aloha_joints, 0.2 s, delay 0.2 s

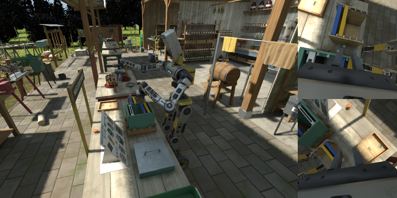R joints 70 39 -41 69 -100 95 -38, 588 -255 359, 24 43 -87, 86 -51 -1, 32. L joints 45 29 -44 109 -106 88 -30, 408 30 259, 0 -56 -83, -100 1 0, 26. Torso joints 475. Base. Camera 657 1280 901, -22 -86 -46, -97 26 -1
[0.784, 0.501, -0.770, 1.910, -1.842, 1.542, -0.526, 0.24, 1.228, 0.678, -0.709, 1.200, -1.748, 1.649, -0.664, 0.29, 0.475, 0.000, 0.000, 0.000]

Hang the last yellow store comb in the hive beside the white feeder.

[0.835, 0.250, -0.892, 1.682, -1.991, 1.462, -0.512, 0.24, 1.227, 0.678, -0.708, 1.200, -1.747, 1.649, -0.665, 0.29, 0.475, 0.000, 0.000, 0.000]
